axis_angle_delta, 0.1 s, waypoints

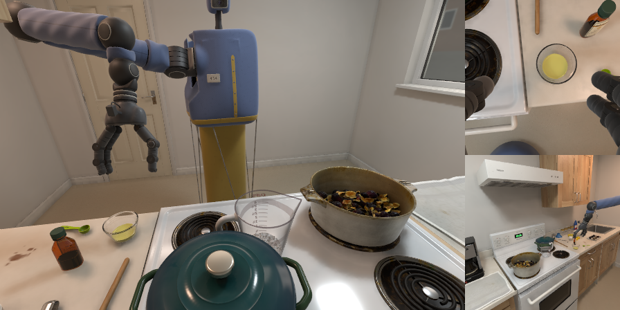R 746 -338 198, 41 -4 -91, -16 -99 -3, 112, tips 0 -68 177, 15 66 178, -15 66 178. Camera 1323 -110 464, -91 11 -41, 13 99 -4

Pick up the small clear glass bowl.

position: 0.7 -3.1 -4.2; rotation: -0.48 0.38 -0.79 2.6; gripper: 11.2; thumb: 0.0 0.0 0.0; index: 0.0 0.0 0.0; middle: 0.0 0.0 0.0
